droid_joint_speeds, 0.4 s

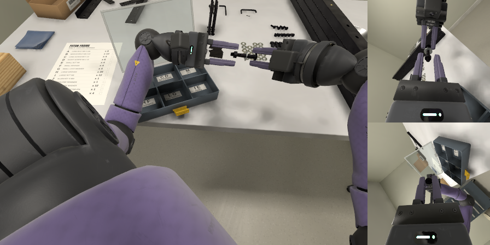R joints 66 -6 -44 71 -106 62 -102, 426 193 166, 6 90 -43, -44 -36 -82, 14. L joints 14 25 33 105 -77 79 -113, 393 237 163, 63 -77 -1, -44 -35 -82, 22. Torso joints 257. Camera 110 56 404, 34 41 -85, 76 -65 0

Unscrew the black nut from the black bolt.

[0.00, 0.00, 0.00, 0.00, 0.00, 0.00, 0.00, 1.00, 0.00, 0.00, 0.00, 0.00, 0.00, 0.00, 0.00, 0.87, 0.000]
